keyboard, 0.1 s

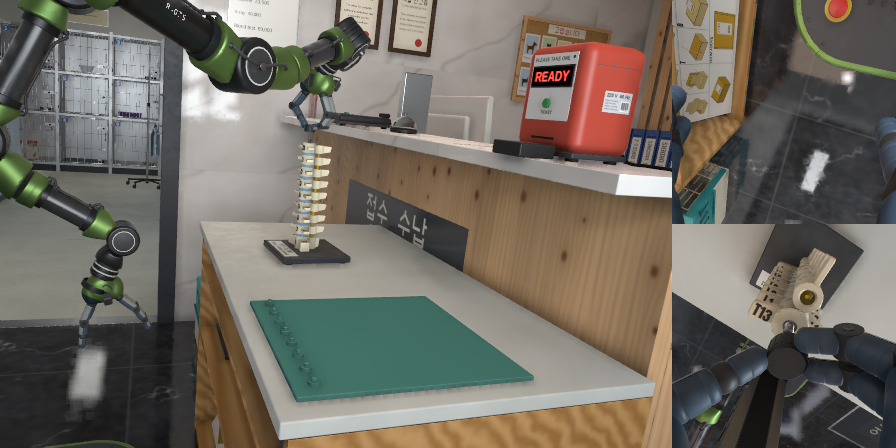R -61 50 1354, -8 99 6, 84 10 -53, 19, tips 0 -19 130, 12 15 130, -12 19 131. L -482 570 1211, 22 97 11, -87 24 -42, 126, tips 0 75 145, 12 -74 147, -12 -74 147. Base. Camera 1118, 2 21 98, 100 -9 0

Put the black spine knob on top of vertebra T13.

R> x15
